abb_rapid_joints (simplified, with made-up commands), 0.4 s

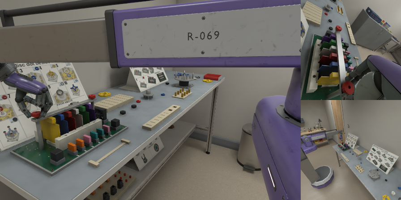R joints 2 86 294 -26 -111 132, 751 -112 142, 1 1 -100, -75 -66 -1, 24, tips 14 26 122, 24 65 123, 6 64 123, -8 28 65, -17 31 56. Torso joints 704. Base. Camera 229 359 394, 29 -90 -32, -95 -31 2
MoveAbsJ [2.2,85.6,293.7,-26.0,-111.2,132.2], v10, fine, tool0;
g_MoveTo 23.7;
Set_thumb [14.2,25.7,122.5];
Set_index [23.7,64.5,123.2];
Set_middle [6.0,64.2,123.1];
Set_ring [-8.4,28.3,64.9];
Set_little [-17.1,31.0,56.4];
Set_torso [704.3];
Set_base [0.0,0.0,0.0];

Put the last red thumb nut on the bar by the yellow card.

MoveAbsJ [0.6,85.6,235.9,-34.2,-94.7,104.8], v600, fine, tool0;
g_MoveTo 36.1;
Set_thumb [14.3,20.5,122.1];
Set_index [23.7,71.3,122.8];
Set_middle [6.0,73.0,122.4];
Set_ring [-8.4,28.3,69.0];
Set_little [-17.1,30.5,60.4];
